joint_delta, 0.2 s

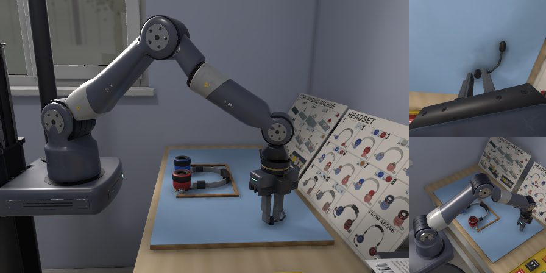R joints 19 60 61 0 59 -130, 601 -188 37, 0 0 -100, 93 36 0, 21. Torso joints 494. Base. Camera 396 -834 409, 6 97 -25, 100 -6 1

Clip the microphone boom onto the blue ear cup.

R500500500500501500485 B500500500
